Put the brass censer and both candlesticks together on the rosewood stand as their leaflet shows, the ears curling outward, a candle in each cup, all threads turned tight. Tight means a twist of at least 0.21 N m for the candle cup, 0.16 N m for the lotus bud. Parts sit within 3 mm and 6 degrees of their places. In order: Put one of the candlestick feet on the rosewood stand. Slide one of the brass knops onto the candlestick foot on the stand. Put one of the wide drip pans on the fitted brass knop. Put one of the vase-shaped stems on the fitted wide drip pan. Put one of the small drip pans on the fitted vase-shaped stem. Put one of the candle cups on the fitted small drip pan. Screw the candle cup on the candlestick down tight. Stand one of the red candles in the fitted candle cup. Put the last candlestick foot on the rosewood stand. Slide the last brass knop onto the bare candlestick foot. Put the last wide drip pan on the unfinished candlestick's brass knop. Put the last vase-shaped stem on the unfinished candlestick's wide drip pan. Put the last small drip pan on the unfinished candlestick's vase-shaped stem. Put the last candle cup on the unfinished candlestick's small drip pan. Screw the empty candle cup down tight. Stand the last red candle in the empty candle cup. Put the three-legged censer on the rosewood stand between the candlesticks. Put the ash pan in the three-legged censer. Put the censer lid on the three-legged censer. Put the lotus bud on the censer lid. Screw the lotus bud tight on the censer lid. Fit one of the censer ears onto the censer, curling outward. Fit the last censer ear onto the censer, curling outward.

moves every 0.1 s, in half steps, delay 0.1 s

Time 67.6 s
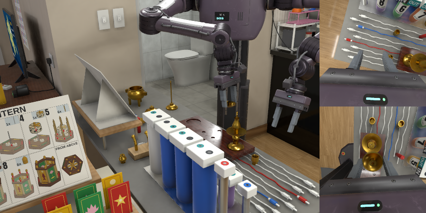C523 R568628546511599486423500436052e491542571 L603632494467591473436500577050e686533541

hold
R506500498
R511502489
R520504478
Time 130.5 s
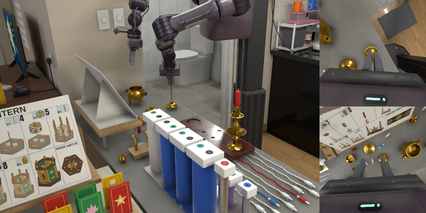C523 R462602633483599497483501599038e491500699 L511644671504591541600499490006e506550573

L523458440502520500500
L530474425500524500500
L535484411500530500500e505466431
L540484400500534500500e510462425
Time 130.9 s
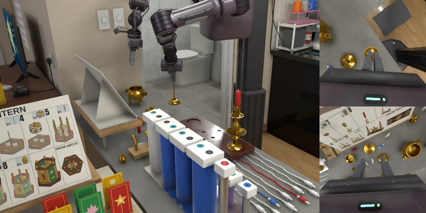C523 R462602632483599497483501599038e491500698 L516636659509591541597500477006e505543562

L542484392500534500500e516458422
L543486392500536500500
L542486394500536500500
L542486392500536500500
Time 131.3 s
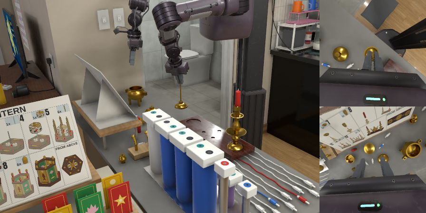C523 R462602632483599497483501599038e491500699 L525633636520591538588501452006e509534544

L542486394500536500500
L540486398498534498500
L531490417498528498500
L523496438500520500500
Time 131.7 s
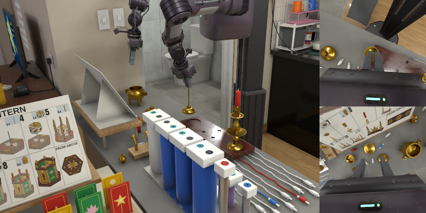C523 R462602632483599497483500599038e491500699 L533630613529590531572501431006e517527529

L515510463500512500500
L509520481498506500500
L505514492
hold
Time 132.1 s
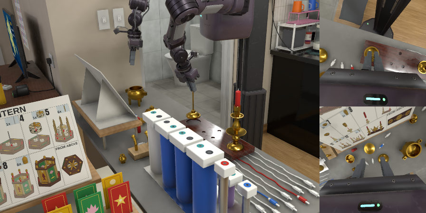C523 R462602632483599497483500599038e491500699 L537633604532591528564500424006e521526525

hold
hold
hold
hold
L500498504
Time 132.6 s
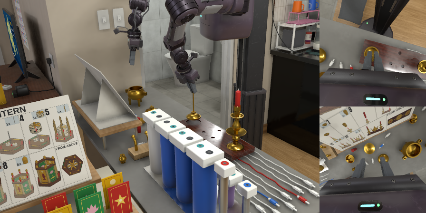C523 R462602632483599497483500599038e491500698 L537633603532591527564500423006e521526525

hold
hold
hold
L502498502
L502502504
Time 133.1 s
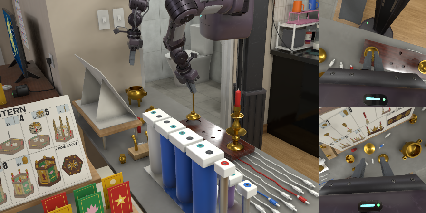C523 R462602632483599497483500599038e491500698 L537633604532591527564500424006e520526525

L502508504
L504514504
L502516502
L502518500
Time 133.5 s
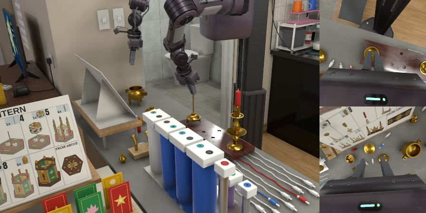C523 R462602632483599497483500599038e491500698 L537636604532591527564500423006e519528526

L502516500
L502514500
L500508500
L502504502e493500511
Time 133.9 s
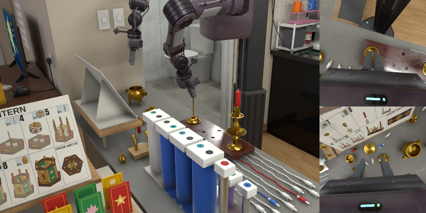C523 R462602632483599497483500599038e491500698 L537640604532591527564500424006e519531527

L502500502
hold
hold
hold
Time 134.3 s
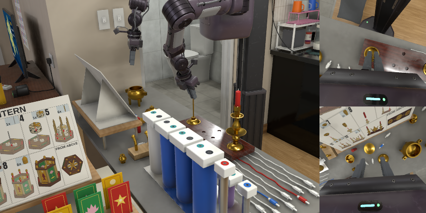C523 R462602632483599497483500599038e491500698 L537641604532591527564500423006e518531528

L502500500500500500525
hold
hold
hold
hold
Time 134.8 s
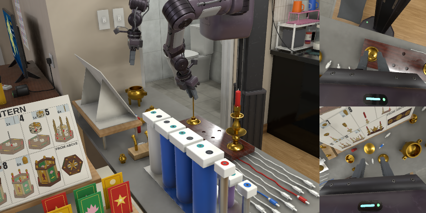C523 R462602632483599497483500599038e491500698 L537641604532591527564500423029e518531528

hold
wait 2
L502478502
L502454502
L502436500
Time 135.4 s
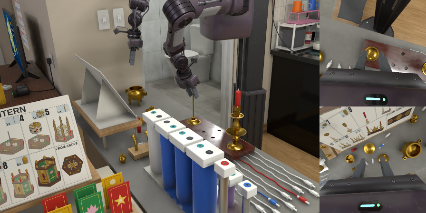C523 R462602632483599497483500599038e491500698 L537638604532591527564500424031e518530527

L498428496500496500526
L485436489500486500500
L472452480500474500500
L459474469498464500500
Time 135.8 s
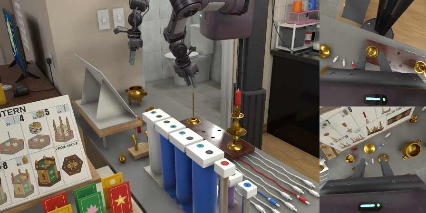C523 R462602632483599497483500599038e491500698 L534624603530591530570500429032e523521522

L449490460498454500500e564516445
L438498453498444500500e572524442
L431502445498438502500e570512452
L425500444498436502500e565516463
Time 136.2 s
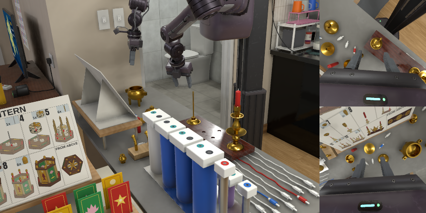C523 R462602632483599497483500599038e491500699 L522622593517591537592500460057e538522510

L425500446498436500500e558526469
L427504444498434500500e548520478
L429510443498434500500e535510485
L429514445498436500500
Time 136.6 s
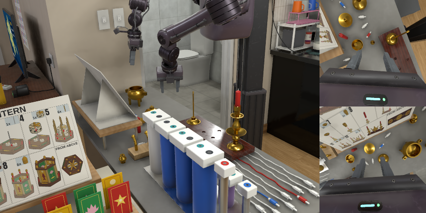C523 R462602632483599497483500599038e491500698 L505623580497592540600499509057e551526503

L431518445496436500500
L433524445496436500500
L436530447498436500500
L438536447498434500500
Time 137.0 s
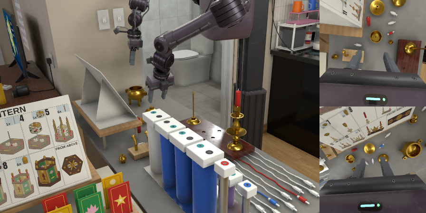C523 R462602632483599497483500599038e491500698 L490628567479592532583499555057e555528501

L440540449498434500500
L442544451498436500500e461516517
L444548450498436500500
L444550448498436500500
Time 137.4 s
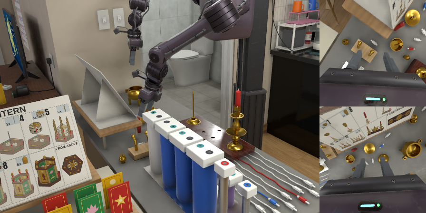C523 R462602632483599497483500599038e491500698 L477638555468593518547499588057e550532503

L446552448498436498500
L446552450498436498500
L448552450498434498500
L450550450500436498500
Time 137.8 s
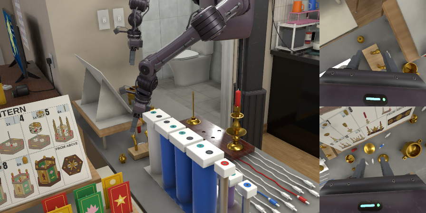C523 R462602632483599497483500599038e491500699 L464650543465594500499500600057e541538509

L452550454500438500500
L459550461498448500500
L472550472498462500500
L485546485500476500500
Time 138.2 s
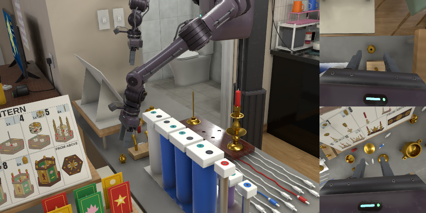C523 R462602632483599497483500599038e491500699 L454662533469594485457500590057e531548518

L496538494500490500500
L500520500
hold
hold
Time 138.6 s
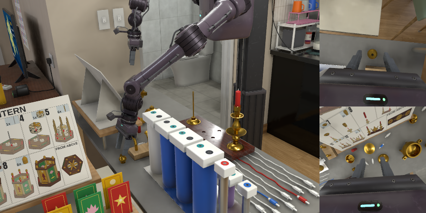C523 R462602632483599497483500599038e491500699 L452669531470594483451500587057e528554524

L502498502
L502502502
L504520502
L504538502
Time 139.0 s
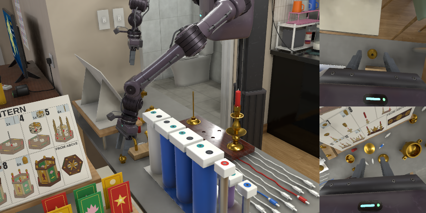C523 R462602632483599497483500599038e491500699 L452670531470594483451500587057e528554524

L502544502
L502540502500500500460
L502526502500500500460
L502510502500500500460
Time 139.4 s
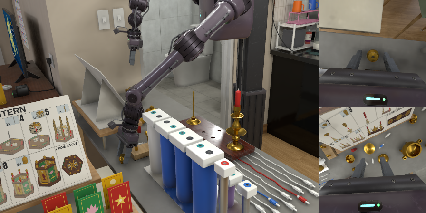C523 R462602632483599497483500599038e491500699 L452679531471594483451500587057e526560529

hold
L504498500500500500460
L502496500500500502462
hold
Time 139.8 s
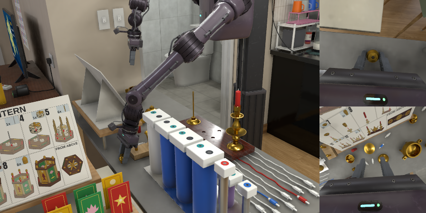C523 R462602632483599497483500599038e491500699 L452680531471594483451500587033e526562531

hold
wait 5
L502494504
hold
hold
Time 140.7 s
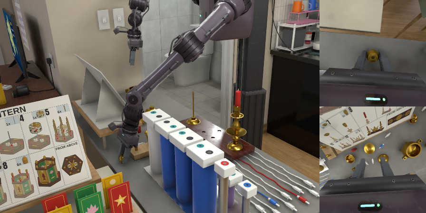C523 R462602632483599497483500599038e491500699 L452680532470594483451500587033e526562530

hold
L504476502498498500500
L506450504e496468480
L509424507500492500500
L517406513500482498500
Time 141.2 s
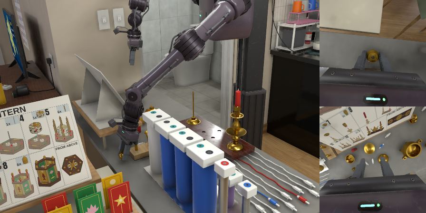C523 R462602632483599497483500599038e491500699 L452675532470594482450500587033e527558527

L526400520500472498500
L532400527500464500500
L535400531500460500500
L537402533500460498500
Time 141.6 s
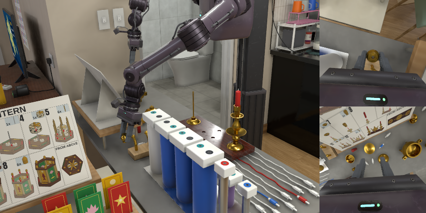C523 R462602632483599497483500599038e491500699 L457654535474594477434500575033e530548519

L541408537500458498500e484474505
L548414542500456500500e475468514
L556424554500454500500e468460521
L565436561500452498500e456442532
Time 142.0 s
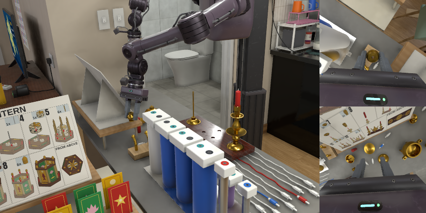C523 R462602632483599497483500599038e491500699 L466634543482594471414499551033e529541517

L572450568500452498500e449432544
L578464572500454498500e448428554
L582480574500456498500e453442560
L582490574498458498500e457460562
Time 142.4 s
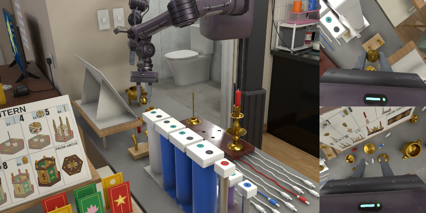C523 R462602632483599497483500599038e491500698 L481623558493594467402499519033e520527525

L582496578500458498500e459468567
L582498578500458498500e464466571
L582498578500460498500e468466575
L583498580500460498500e472468574
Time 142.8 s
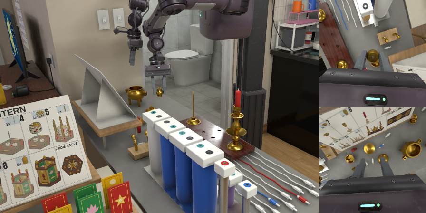C523 R462602632483599497483500599038e491500698 L498622574504594466401500487033e512519538

L583500580502458500500e478468576
L582500578502458500500e484474574
L580498576500460498500e485498559
L576500572500464498500e485522543
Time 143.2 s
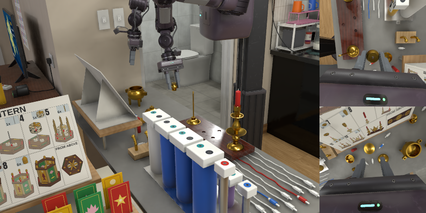C523 R462602632483599497483500599038e491500698 L515622591514594469409499458033e507512554

L563502559502470498500e490528529
L548506542502478500500
L530514526500486500500
L515522513500494500500
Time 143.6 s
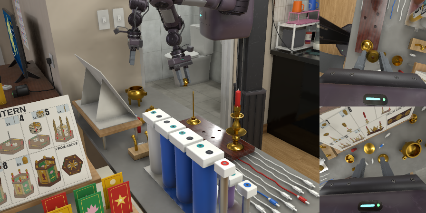C523 R462602632483599497483500599038e491500698 L528623604521594473421500438033e505517562

L506516505
L502504502502498500500
hold
L504498500500500500500
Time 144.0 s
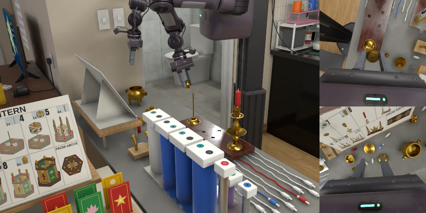C523 R462602632483599497483501599038e491500698 L530626605522594474423500436033e504520564

hold
hold
L508498497
L513498493
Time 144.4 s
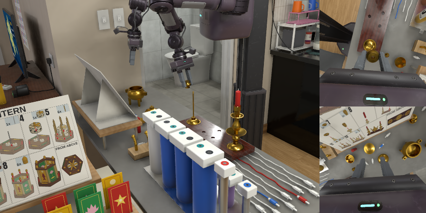C523 R462602632483599497483500599038e491500698 L530626606522594474423500436033e504520564

L525500490
L533500487
L529504490
L519508492
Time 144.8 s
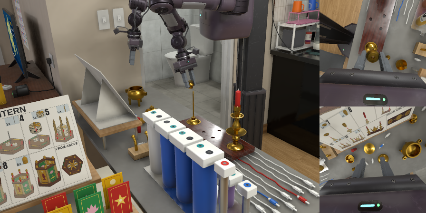C523 R462602632483599497483501599038e491500698 L534627604522594474423500436033e504521563

L510514495
L504520498
L502518500
L500512500
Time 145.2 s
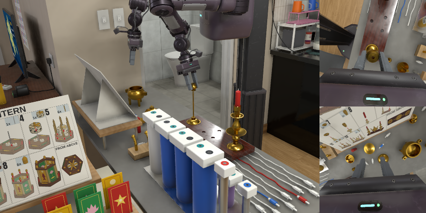C523 R462602632483599497483500599038e491500698 L537630603522594474423500436033e504524563

hold
L504500500
hold
hold
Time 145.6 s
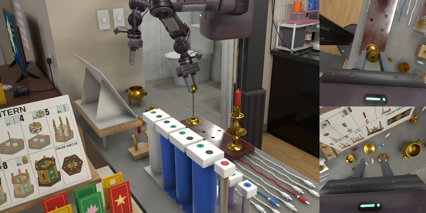C523 R462602632483599497483500599038e491500698 L537632603522594474423500436033e504525563

hold
hold
L502500498
hold
L504500498
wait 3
L502518498
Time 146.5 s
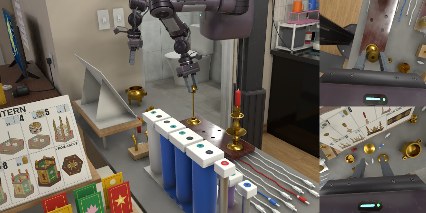C523 R462602632483599497483501599038e491500698 L537632603522594474423500436033e504525563

L502536498e499518510
L502550500
L502556500
L504558498
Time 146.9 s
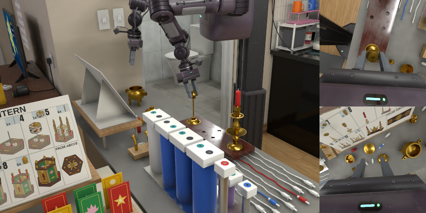C523 R462602632483599497483501599038e491500699 L537641603522594474423500436033e503530565

L504558498e505548508
L502558498e508556499
L502558498e513566491
L504556498e515562489
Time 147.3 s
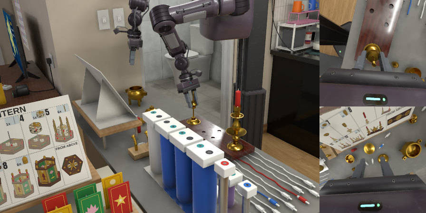C523 R462602632483599497483501599038e491500699 L537654603522594474423500436033e504540567

L504552498e514550497
L502542498e512538499
L502526498500500502517e510526497
L504512500
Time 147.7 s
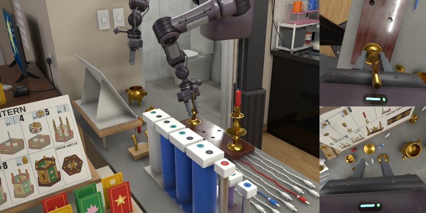C523 R462602632483599497483501599038e491500698 L537664602522594474423500436033e507552566

hold
hold
hold
L502500498
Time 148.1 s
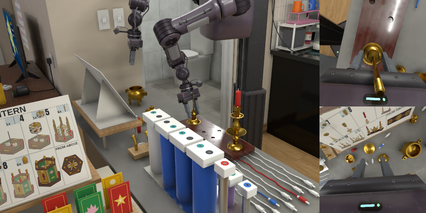C523 R462602632483599497483501599038e491500698 L537665603522594474423500436050e508554566

hold
hold
R504520496500498504500 L502478498
R503546492501494508500 L502456498
R503574490499490512500 L502432500
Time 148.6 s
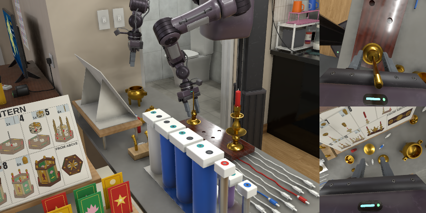C523 R462605632482598496482500598038e491501698 L537662602522594473423500436050e508553566

R503594488497488516500 L502412500
R505602486495488516500e479578488 L502402500e485426487
R505604486493488519500e483588491 L502402500e486408497
R503606488493486519500e488596497 L502406502e492404503
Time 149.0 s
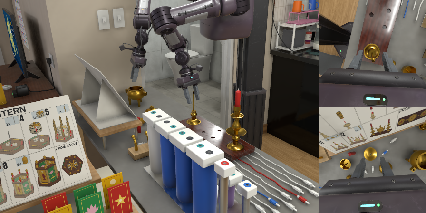C523 R462626629471596492474500596038e487513694 L537643602521594474423500436050e505541562

R505606486495486518500e494602502 L502414498e500412498
R503604486493486519500e505612512 L503432488e503426492
R503604486493486517500e513606511 L504450474500500498500e508434479
R503604488493488515500e521600508 L503472460e513456465
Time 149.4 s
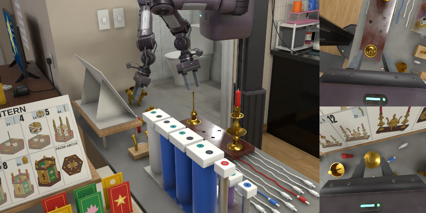C523 R462650626461591485463500593038e485535695 L537627600521594474423500436050e504522561

R505598490495490514500e527594506 L501494444e516476453
R504576496497494510500e522570498 L502508428e519494434
R502550498 L503514413e526504420
R500526498 L504520405e533502415
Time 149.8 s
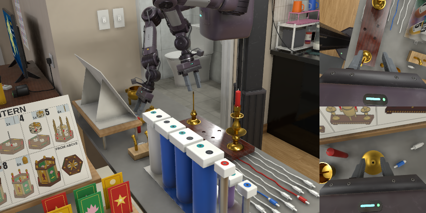C523 R463669624455587480458499591038e490554695 L537626587522594474423500436050e507516551

R502508498 L504522403e541502414
L505518407e554514401
L503516413e559516409
L503514432e553514430
